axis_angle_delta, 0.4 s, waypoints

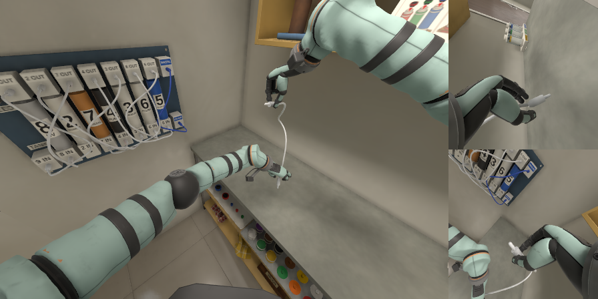R 523 -107 1331, 0 -1 -100, 86 51 0, 3, tips 14 28 104, 14 49 105, 6 38 53. L 538 -204 990, 39 -29 -87, 33 93 -16, 25, tips 13 -20 104, 17 -58 105, 3 -58 105. Base. Head 4 38. Camera 95 4 1503, 77 6 -64, 7 -100 0

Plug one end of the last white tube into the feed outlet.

right position: 0.0 0.0 0.0; rotation: -0.96 -0.27 0.00 0.1; gripper: 0.0; thumb: 0.3 2.5 -1.1; index: 0.5 -2.4 -1.2; middle: 0.0 0.0 0.0
left position: 0.0 0.0 0.0; gripper: 1.4; thumb: 0.0 -0.6 0.0; index: 0.0 0.6 0.0; middle: 0.0 0.6 0.0
base: 0.0 0.0 0.0
head: 0.2 0.4
